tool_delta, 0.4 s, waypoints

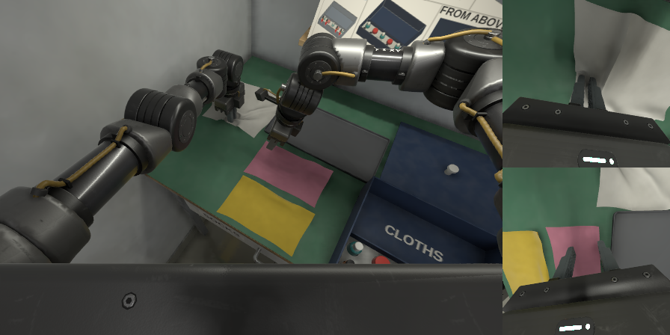R 66 560 422, -20 97 15, 37 -7 93, 42. L -68 634 574, 0 100 0, 50 0 87, 9. Base. Head 0 60. Camera 648, 0 86 50, 100 0 0

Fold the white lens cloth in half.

R500500501 L500501502500500500495 E501500
